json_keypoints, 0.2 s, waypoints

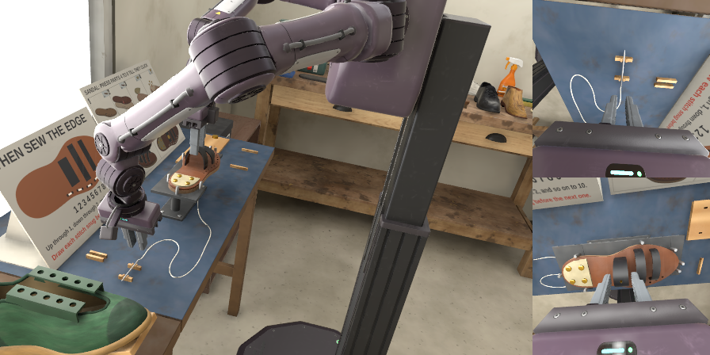R 438 -6 168, 0 0 -100, -1 -100 0, 35. L 458 297 59, 0 -34 -94, 100 -1 0, 14. Base. Camera 109 1043 646, 12 -89 -44, -97 -20 14
{"right": {"points": [437.8, -6.0, 288.4, 438.0, 21.7, 168.4, 437.5, -33.5, 168.4]}, "left": {"points": [458.2, 337.4, 172.3, 475.1, 296.4, 59.5, 440.8, 296.7, 59.5]}, "base": [0.0, 0.0, 0.000]}

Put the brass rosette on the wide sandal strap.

{"right": {"points": [438.1, -6.8, 295.3, 438.4, 23.4, 175.3, 437.8, -36.8, 175.3]}, "left": {"points": [458.1, 337.3, 172.6, 475.1, 296.5, 59.7, 440.8, 296.8, 59.7]}}
